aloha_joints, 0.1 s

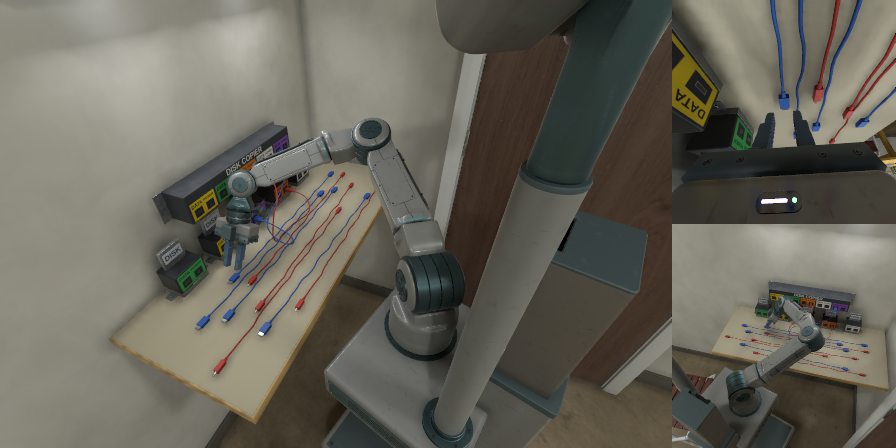R joints 41 66 78 101 -40 57 -62, 548 163 51, -12 49 -86, -97 -26 0, 26. Torso joints 472. Base. Camera -93 442 676, 52 -58 -62, -77 -64 -4
[0.719, 1.146, 1.363, 1.763, -0.703, 1.002, -1.083, 0.23, 0.472, 0.000, 0.000, 0.000]

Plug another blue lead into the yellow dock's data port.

[0.701, 1.171, 1.333, 1.770, -0.725, 0.977, -1.096, 0.23, 0.472, 0.000, 0.000, 0.000]
